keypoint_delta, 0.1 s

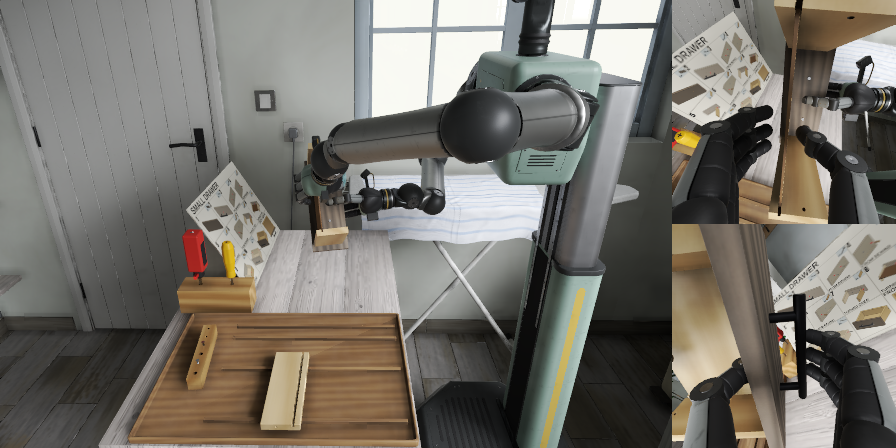R -26 497 1193, -99 4 -15, -9 60 79, 47, tips 0 -34 145, 23 31 146, 0 31 146, -23 32 146. L -55 398 1046, -17 58 80, 98 3 18, 26, tips 0 23 145, 23 -21 147, 0 -21 146, -23 -21 147. Base. Camera 725, -1 42 91, 100 2 0

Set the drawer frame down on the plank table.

R500499500499508512502491488t500536487i500479493m500478493r500479495 L501498498496501498504501500t500500500i500500500m500500500r500500500 B500500500
